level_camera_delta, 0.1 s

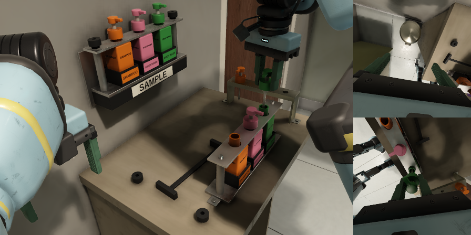R 196 314 630, 0 100 0, -62 0 78, 32. L -195 331 330, 0 100 0, 61 0 79, 110. Base. Camera 1309, -3 54 84, 100 6 0

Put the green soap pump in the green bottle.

R500522500500500500495 L500500500 B500500500
